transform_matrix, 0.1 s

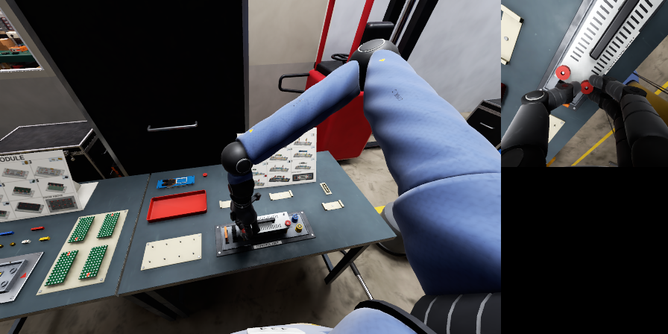R 499 -68 99, 0 0 -100, -86 -50 0, 11, tips 0 -17 175, 15 17 177, -15 17 178. Base. Head -12 43. Camera 138 -21 777, 71 -14 -68, -20 -98 0
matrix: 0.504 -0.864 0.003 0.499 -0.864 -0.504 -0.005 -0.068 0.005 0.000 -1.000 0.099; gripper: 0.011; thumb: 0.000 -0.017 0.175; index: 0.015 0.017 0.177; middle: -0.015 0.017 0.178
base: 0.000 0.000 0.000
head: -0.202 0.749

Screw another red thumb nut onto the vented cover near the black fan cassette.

matrix: 0.387 -0.922 0.001 0.500 -0.922 -0.387 -0.004 -0.069 0.004 0.001 -1.000 0.099; gripper: 0.000; thumb: 0.000 0.002 0.166; index: 0.015 0.002 0.171; middle: -0.015 0.000 0.171
head: -0.204 0.750
